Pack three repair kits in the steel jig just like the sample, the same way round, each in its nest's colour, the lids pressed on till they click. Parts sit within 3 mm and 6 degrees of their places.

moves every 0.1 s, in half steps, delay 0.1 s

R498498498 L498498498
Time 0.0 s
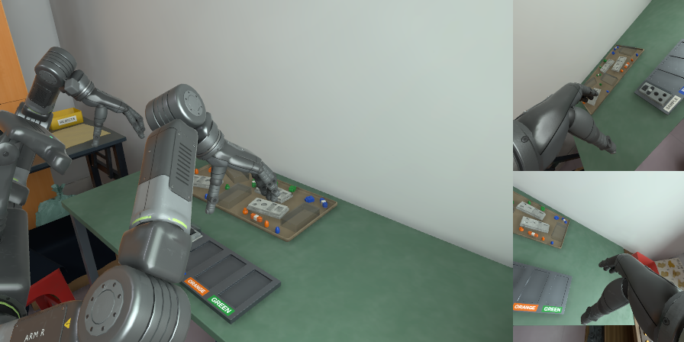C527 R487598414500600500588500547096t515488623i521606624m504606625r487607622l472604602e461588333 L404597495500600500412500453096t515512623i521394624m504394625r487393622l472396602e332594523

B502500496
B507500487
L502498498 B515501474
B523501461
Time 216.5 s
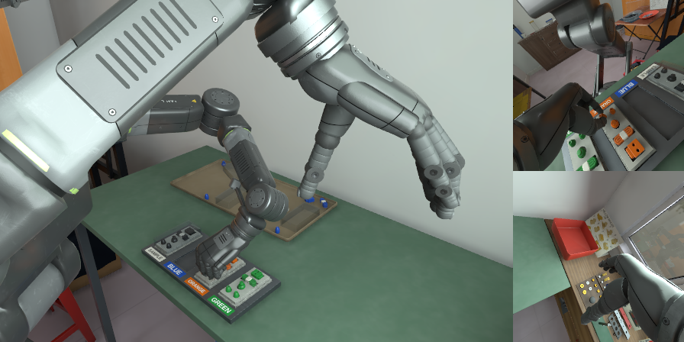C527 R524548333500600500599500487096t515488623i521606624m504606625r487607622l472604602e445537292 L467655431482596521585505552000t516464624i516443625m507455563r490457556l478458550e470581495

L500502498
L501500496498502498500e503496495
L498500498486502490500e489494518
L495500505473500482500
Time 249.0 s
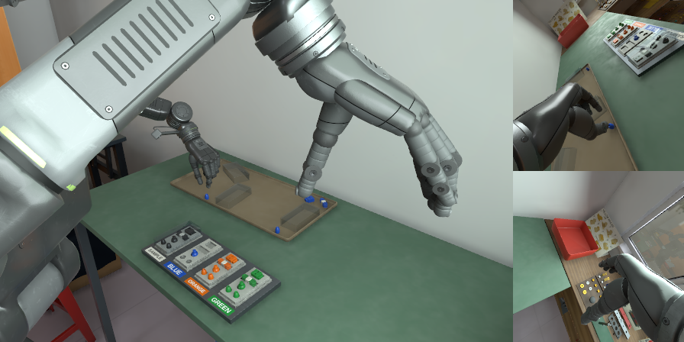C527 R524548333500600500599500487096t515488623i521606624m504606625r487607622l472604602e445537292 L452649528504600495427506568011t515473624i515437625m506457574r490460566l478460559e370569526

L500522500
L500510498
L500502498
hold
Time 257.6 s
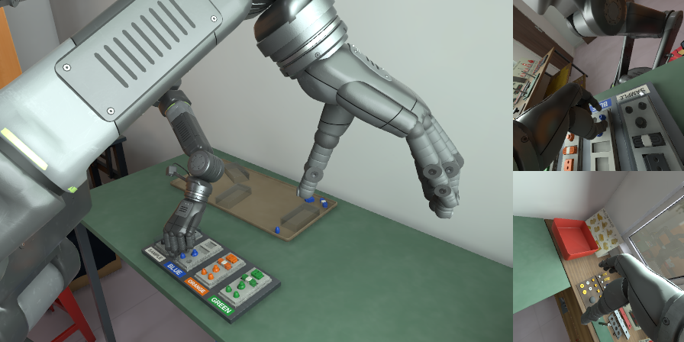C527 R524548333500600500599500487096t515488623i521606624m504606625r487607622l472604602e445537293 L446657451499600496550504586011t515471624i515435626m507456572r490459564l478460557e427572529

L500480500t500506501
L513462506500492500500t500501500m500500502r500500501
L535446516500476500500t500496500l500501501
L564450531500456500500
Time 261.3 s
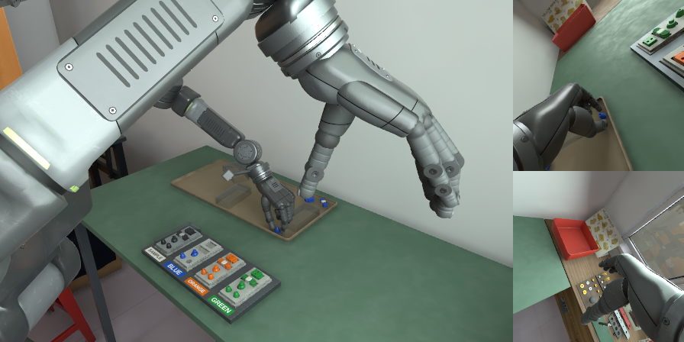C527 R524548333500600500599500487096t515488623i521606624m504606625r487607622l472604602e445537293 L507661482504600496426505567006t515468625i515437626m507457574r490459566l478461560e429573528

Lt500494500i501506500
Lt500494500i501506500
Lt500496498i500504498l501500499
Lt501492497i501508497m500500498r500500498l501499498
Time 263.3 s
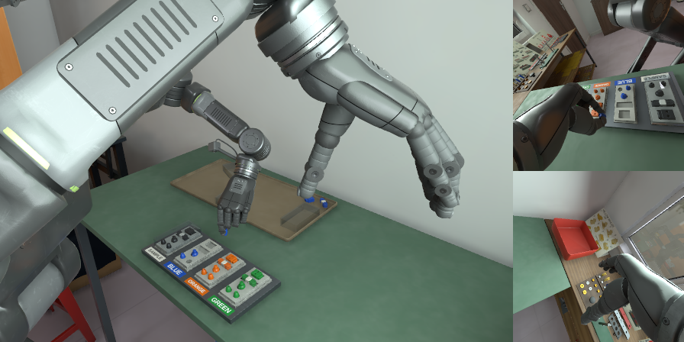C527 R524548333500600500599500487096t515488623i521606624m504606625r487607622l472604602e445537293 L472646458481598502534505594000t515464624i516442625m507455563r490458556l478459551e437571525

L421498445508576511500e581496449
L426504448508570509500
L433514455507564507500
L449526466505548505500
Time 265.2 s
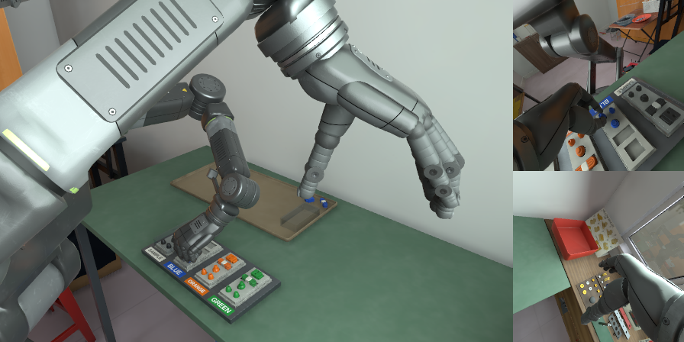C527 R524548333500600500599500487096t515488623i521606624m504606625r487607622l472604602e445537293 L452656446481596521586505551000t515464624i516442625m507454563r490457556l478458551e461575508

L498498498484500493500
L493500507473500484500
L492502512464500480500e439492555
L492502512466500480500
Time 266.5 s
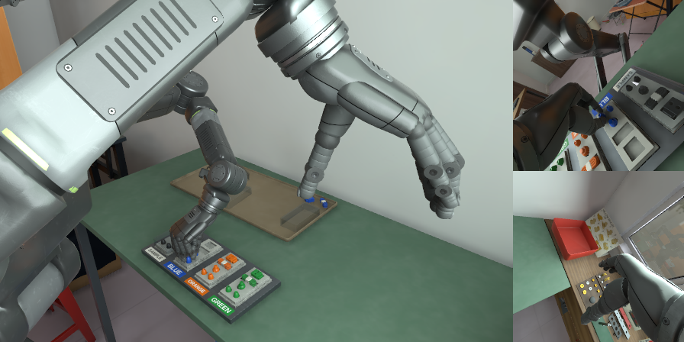C527 R524548333500600500599500487096t515488623i521606624m504606625r487607622l472604602e445537293 L451657447496600496587505550000t515463624i516442625m507454563r490457556l478458551e448575519

Lt500501500i500499500
Lt500502500i500499500
Lt500503500i500498499
Lt500508500i499495499m500500502r500501502l500501501
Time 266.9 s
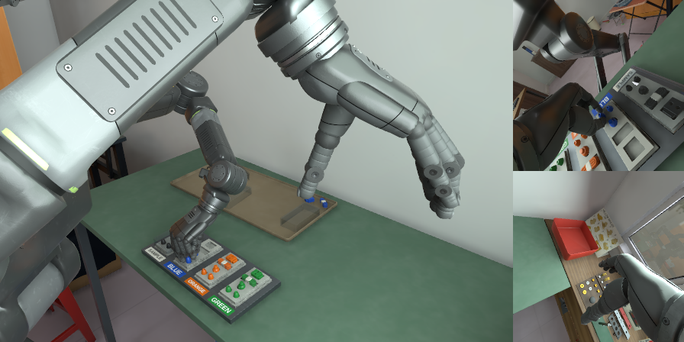C527 R524548333500600500599500487096t515488623i521606624m504606625r487607622l472604602e445537293 L451657447496600496587505550002t515464624i516439626m507454563r490457556l478458551e448575519

Lt500509501i499495500m500502506r500503503
Lt500509500i499497500m500501504r500502506l500501504
Lt501507500m499501506l500501503
Lt501506501m499499504r500500503l501501506
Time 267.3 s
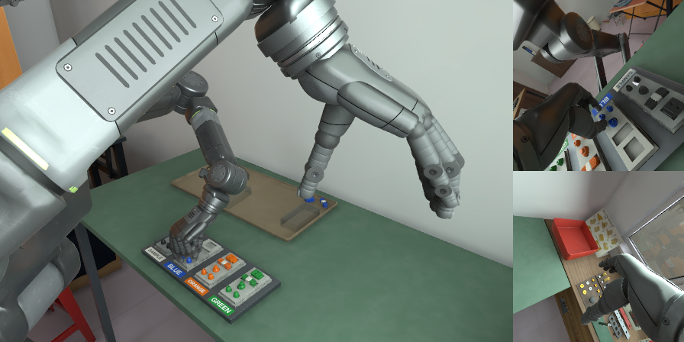C527 R524548333500600500599500487096t515488623i521606624m504606625r487607622l472604602e445537293 L451657447496600496587505550010t515470624i515434625m507456567r490460559l478459552e448575519

L500498498m499499504r500500502l501500503
L500496498t500503501m500500502r500500502l500500503
L500490500m500500502r500500502l500500502
L498480500m500500502r500500502
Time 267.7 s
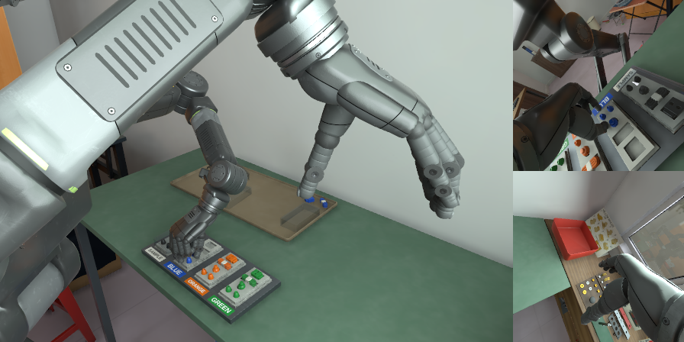C527 R524548333500600500599500487096t515488623i521606624m504606625r487607622l472604602e445537293 L452656446496600496587505550015t516475624i515434625m506456571r490460563l478460557e448575518

L498462498t500497500m500500502r500500502
L498448498
L498452500t500497500
L496466501
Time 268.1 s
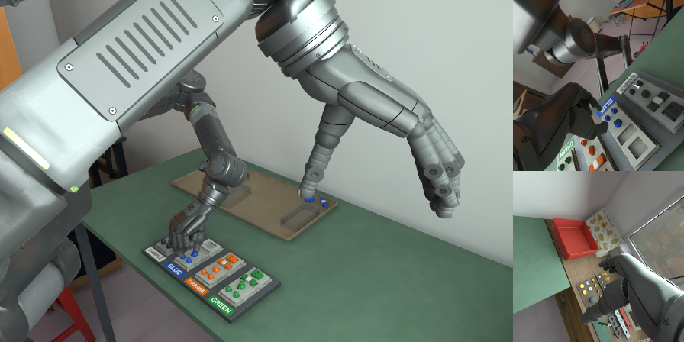C527 R524548333500600500599500487096t515488623i521606624m504606625r487607622l472604602e445537293 L452650446496600496587505550013t515474625i515434625m506456573r490460566l478460559e446573520

L498482498m500500501
hold
hold
hold
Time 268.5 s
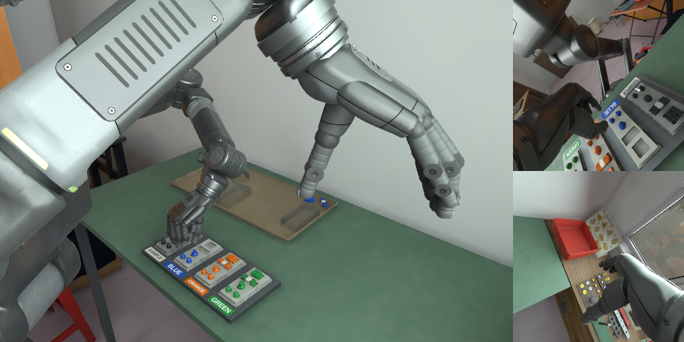C527 R524548333500600500599500487096t515488623i521606624m504606625r487607622l472604602e445537293 L452646446496600496587505550012t515472625i515434625m506456574r490460566l478460559e445571521

L503502506500492500500t499506499i500494500
L513504514500484500500
L529504529500468500500t500505500
L546500543500452500500
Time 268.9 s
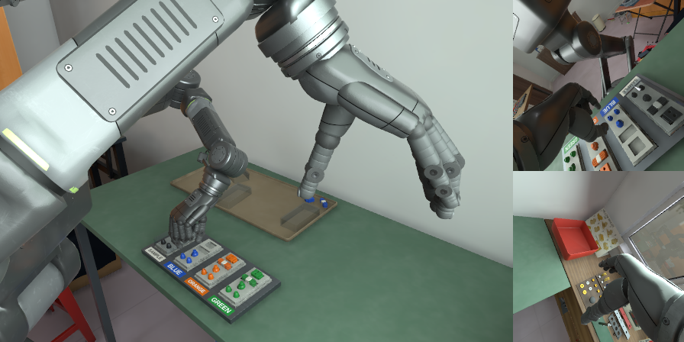C527 R524548333500600500599500487096t515488623i521606624m504606625r487607622l472604602e445537293 L453646448496600496583506556020t515477624i515429625m506456574r490460566l478460559e443572522

L556498555500438500500
L563498560500430500500
L566498562502428500500
L568498563502426498500
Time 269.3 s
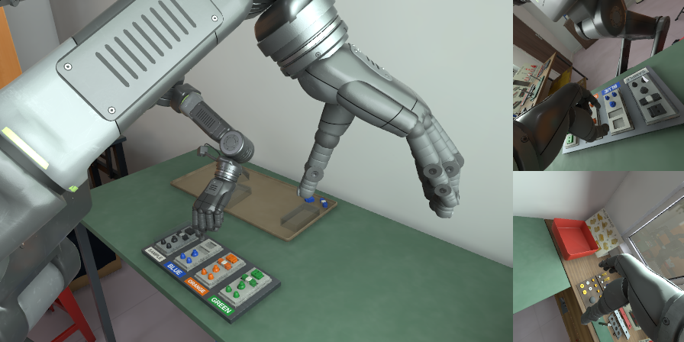C527 R524548333500600500599500487096t515488623i521606624m504606625r487607622l472604602e445537292 L465647459498600494551506586022t515479624i515428625m506456574r490460566l478460559e431571528

L566498562502428498500
L566498562500428500500
L567498561500428500500
L567498561502428500500
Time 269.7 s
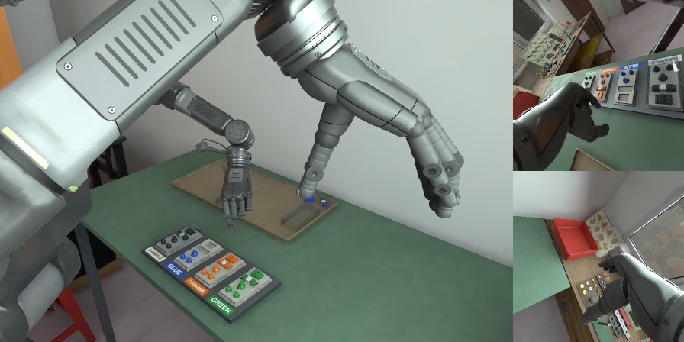C527 R524548333500600500599500487096t515488623i521606624m504606625r487607622l472604602e445537293 L479647472500600494503506600022t515479624i515428625m506456574r490460566l478460559e421571531

L567498561502426500500
L567496561502426498500
L567496561502426498500
L567496561500428498500
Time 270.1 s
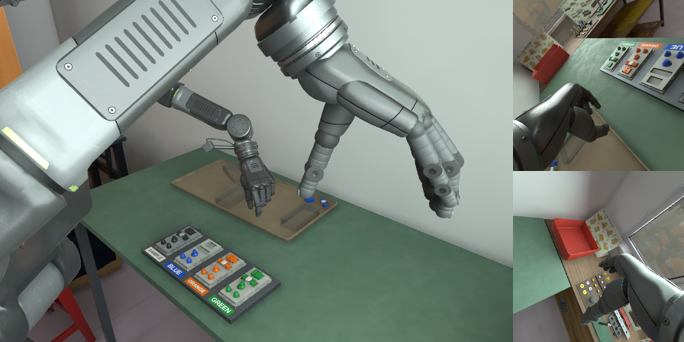C527 R524548333500600500599500487096t515488623i521606624m504606625r487607622l472604602e445537292 L493647485503600496453505588022t515479624i515428625m506456574r490460566l478460559e416570532

L567498561500428500500
L567498561502428500500
L567498559502428500500
L567496559502426498500
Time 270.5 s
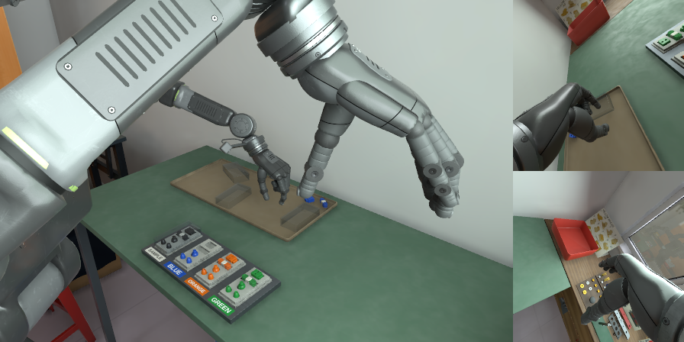C527 R524548333500600500599500487096t515488623i521606624m504606625r487607622l472604602e445537292 L507647498504600498416504554022t515479624i515428625m506456574r490460566l478460559e416570532

L567496557502428498500
L569496561502426500500e543502491
L569498559500428500500e554498486
L569498559502428500500e562496481
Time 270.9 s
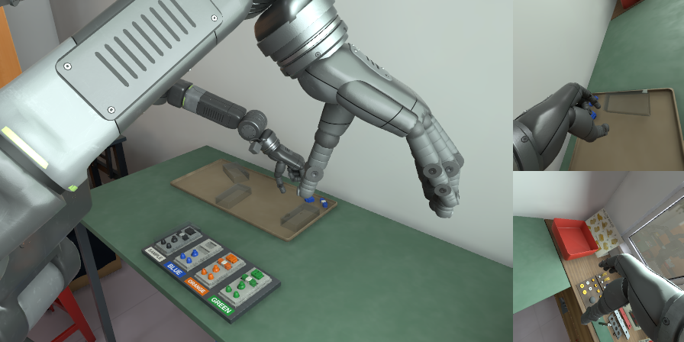C527 R524548333500600500599500487096t515488623i521606624m504606625r487607622l472604602e445537292 L521647511504600499400504507022t515479624i515428625m506456574r490460566l478460559e422571530

L562506554502436500500
L550516544504446499500
L531528527502464500500
L514534510502482500500
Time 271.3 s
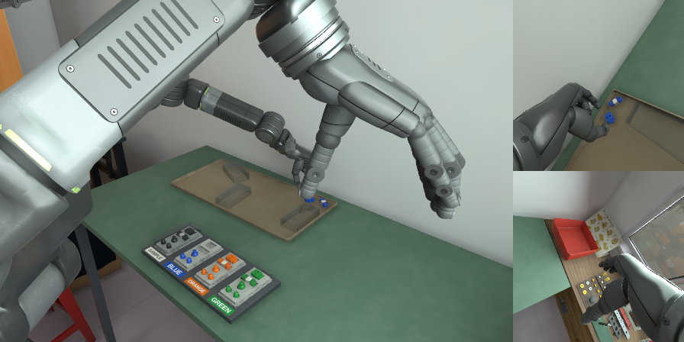C527 R524548333500600500599500487096t515488623i521606624m504606625r487607622l472604602e445537293 L533649521504600501406504466021t515479624i515428625m506456574r490460566l478460559e434571526

L502526502
L498516498
hold
hold
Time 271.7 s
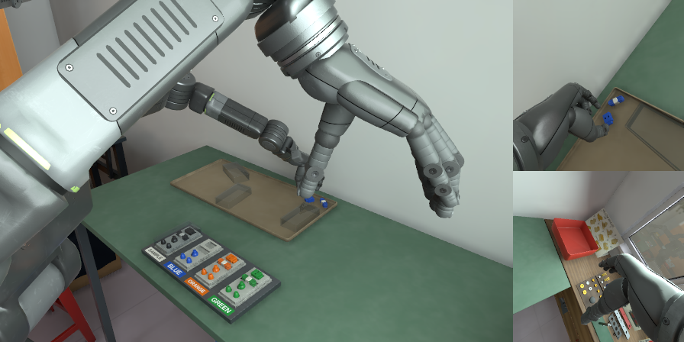C527 R524548333500600500599500487096t515488623i521606624m504606625r487607622l472604602e445537292 L534655522504600501408504462021t515479624i515428625m506456574r490460566l478460559e439573524

hold
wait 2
L500510498
L500522500
L498528500
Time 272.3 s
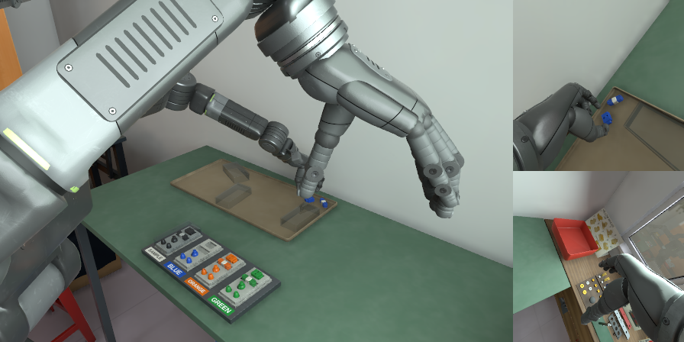C527 R524548333500600500599500487096t515488623i521606624m504606625r487607622l472604602e445537292 L534656522504600501408504462021t515479624i515428625m506456574r490460566l478460559e439573524

L498524500
L498514498
hold
hold
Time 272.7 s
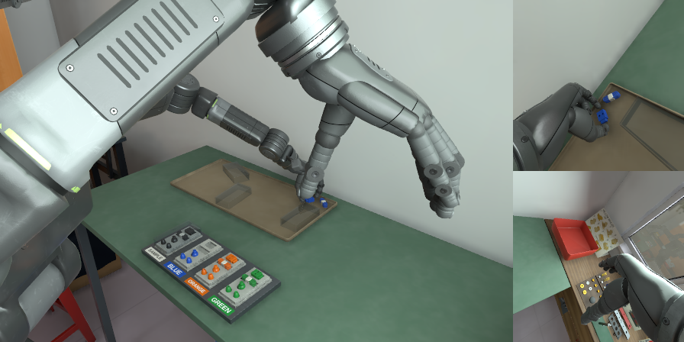C527 R524548333500600500599500487096t515488623i521606624m504606625r487607622l472604602e445537292 L534661522504600501408504462021t515479624i515428625m506456574r490460566l478460559e441575523

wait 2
Lt500496500i500502500
Lt500491500i500508500
Lt500489500i501511500
Lt500496499i500503499m500500499
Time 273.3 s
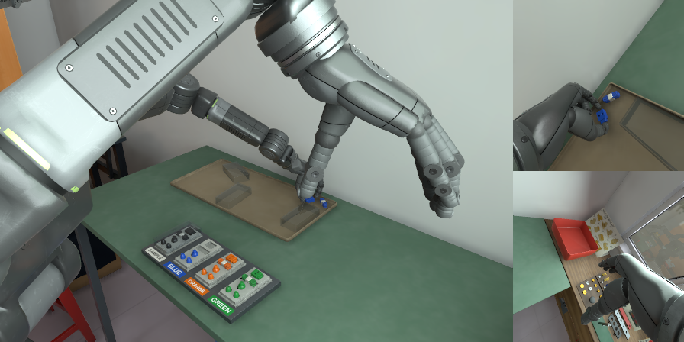C527 R524548333500600500599500487096t515488623i521606624m504606625r487607622l472604602e445537292 L534661522504600501408504462016t515475625i515431625m506456574r490460566l478460559e441575523

L498496498t501493498i501506498m500500497r500499498l501500499
Lt501489497i501510497r500500497l501500497
L498494498m500500497r500500497
L498484498m500500497r500500497l500500498
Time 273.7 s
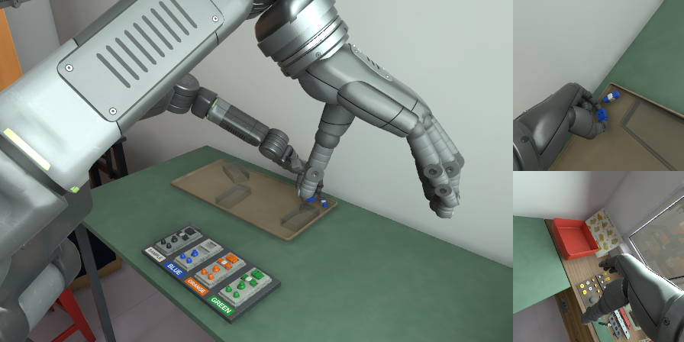C527 R524548333500600500599500487096t515488623i521606624m504606625r487607622l472604602e445537292 L534661522504600501408504462012t515471624i515434625m506456572r490460564l479460558e441575523

L498466498500502500500t501489497m500500497r500500497l500500498
L493438495500510500500m500500497r500500497l500500498
L486420490500520500500i502510497m500500497r500500497l500499498
L474434478498542500500
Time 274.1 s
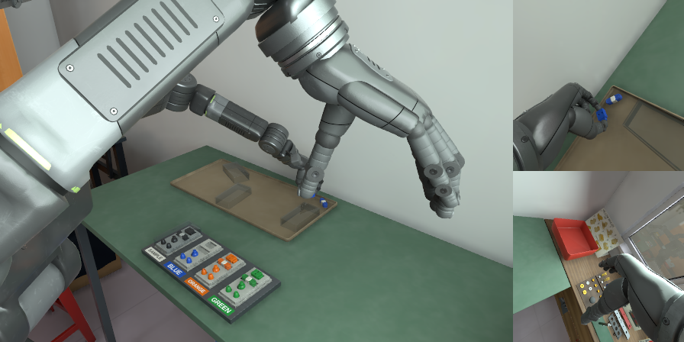C527 R524548333500600500599500487096t515488623i521606624m504606625r487607622l472604602e445537292 L533655522504600501407504464011t515471624i515434625m507456568r490460560l479460555e438573524

L462462470498560502500m500500497r500499498l500499498
L460486466496568503500
L462494466496568501500m500500497r500499498l500499498
L462498468496568501500
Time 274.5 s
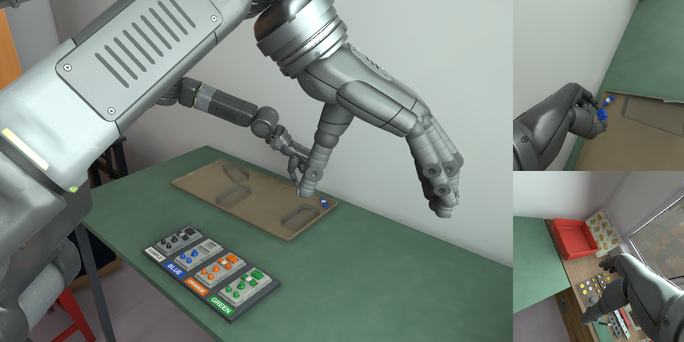C527 R524548333500600500599500487096t515488623i521606624m504606625r487607622l472604602e445537292 L527646517503600499400503499011t515471624i516434625m507456565r490459558l478459552e429571528

L460498468496568503500
L459496464496570503500m500499499r499499499
L459496462498572502500
L457498463499574504500e517498495
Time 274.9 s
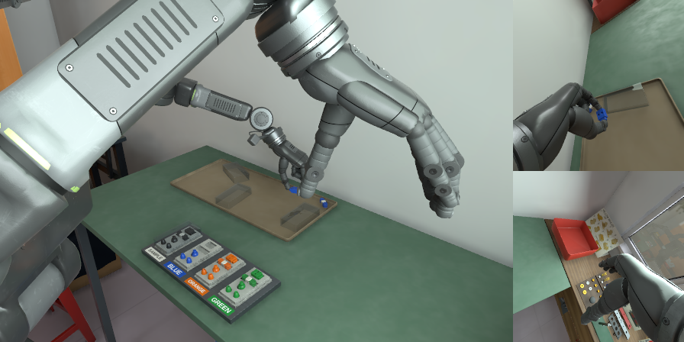C527 R524548333500600500599500487096t515488623i521606624m504606625r487607622l472604602e445537293 L520646510500600496410502544011t515471624i516434625m507456563r490459556l478458551e426571529

L457500463499574504500
L459498462499572504500
L457500463499572506500
L457498463501572504500
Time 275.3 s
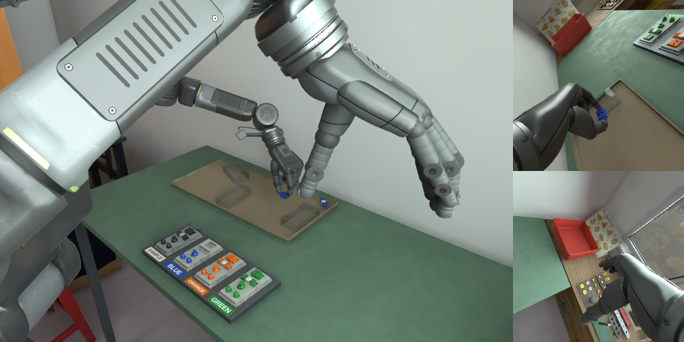C527 R524548333500600500599500487096t515488623i521606624m504606625r487607622l472604602e445537292 L511646503496600497443500582011t515471624i516434625m507455562r490458556l478458551e430572528

L457498463501574504500
L457498463501574504500
L457498463503572506500
L457498463503572506500e535496482
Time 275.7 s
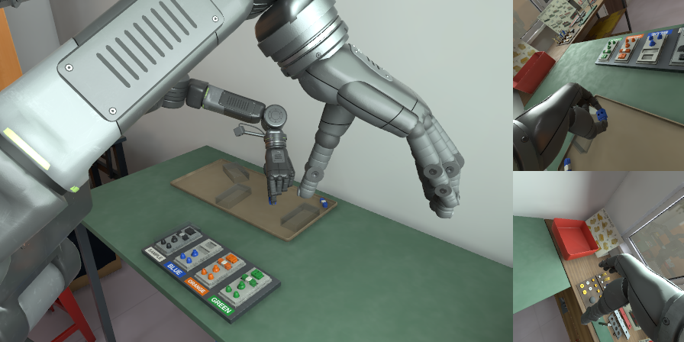C527 R524548333500600500599500487096t515488623i521606624m504606625r487607622l472604602e445537292 L503646496493600500491499600011t515471624i516434625m507455562r490458556l478458551e435573526

L459496462503572504500e535492482
L457496463502572502500
L455500461505572503500
L457498461505572503500
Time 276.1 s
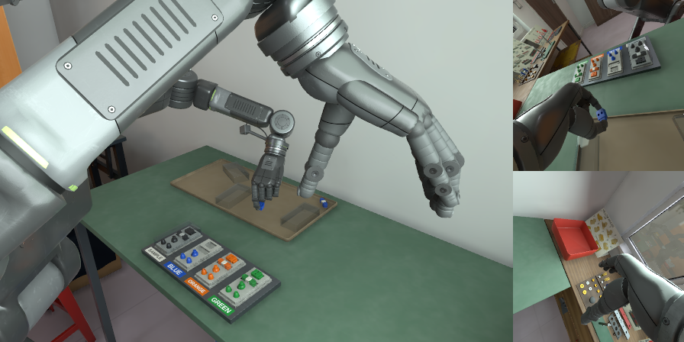C527 R524548333500600500599500487096t515488623i521606624m504606625r487607622l472604602e445537292 L495646489493600506540498592012t515471624i516434625m507455562r490458556l478458551e441572523

L457498463504572501500
L457496463504572501500
L455496463504570501500e522494486
L455498463504572499500e526492483
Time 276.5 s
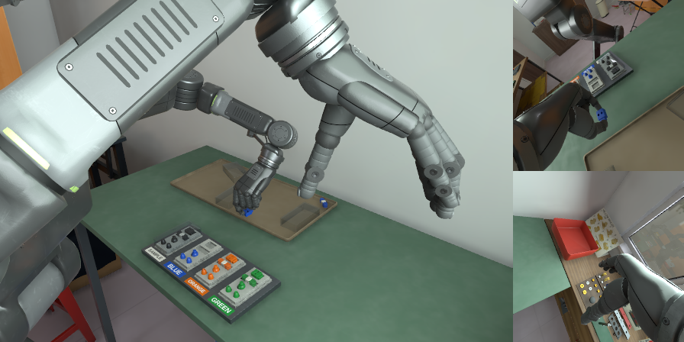C527 R524548333500600500599500487096t515488623i521606624m504606625r487607622l472604602e445537292 L486646482496599512579496561012t515471624i516434625m507455562r490458556l478458551e446572520

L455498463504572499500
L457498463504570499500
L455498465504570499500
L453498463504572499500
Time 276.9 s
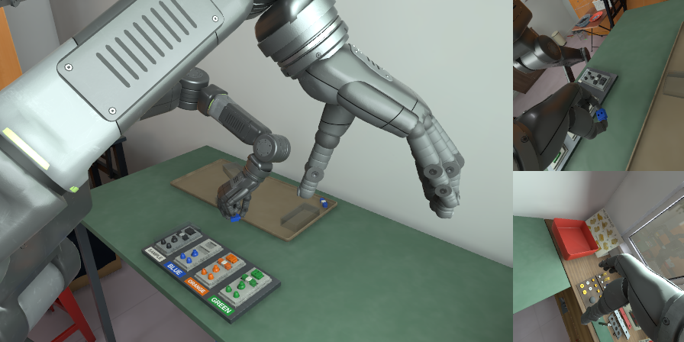C527 R524548333500600500599500487096t515488623i521606624m504606625r487607622l472604602e445537292 L478646475504599514599494515012t515471624i516434625m507455562r490458556l478458551e450571517

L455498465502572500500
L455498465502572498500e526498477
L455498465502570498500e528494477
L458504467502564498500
